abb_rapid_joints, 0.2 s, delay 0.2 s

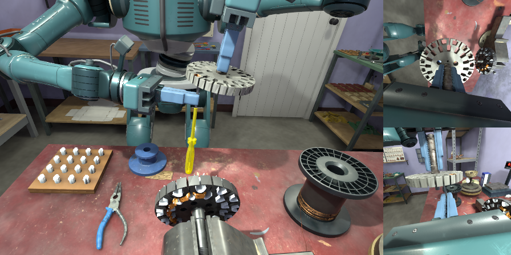R joints 58 32 -74 101 -46 22 -80, 454 89 254, 10 99 -8, 99 -8 15, 3. L joints 98 42 -79 104 -75 98 -31, 433 144 321, -2 -14 -99, 100 -9 -1, 17. Torso joints 392. Base. Camera 844 77 432, -85 3 -53, 0 100 4
T_ROB_R: MoveAbsJ [58.3,32.4,-74.2,100.5,-45.7,21.8,-79.7], vmax, fine, tool0;
T_ROB_R: g_MoveTo 3.2;
T_ROB_L: MoveAbsJ [98.4,42.1,-78.5,103.6,-75.1,98.3,-30.8], vmax, fine, tool0;
T_ROB_L: g_MoveTo 17.0;
Set_torso [391.5];
Set_base [0.0,0.0,0.0];

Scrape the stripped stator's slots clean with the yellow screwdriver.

T_ROB_R: MoveAbsJ [62.2,34.2,-78.8,104.4,-48.3,18.8,-75.8], vmax, fine, tool0;
T_ROB_R: g_MoveTo 0.3;
T_ROB_L: MoveAbsJ [98.1,41.8,-77.3,103.3,-75.0,99.4,-47.3], vmax, fine, tool0;
T_ROB_L: g_MoveTo 0.0;
Set_base [-0.1,0.2,0.0];
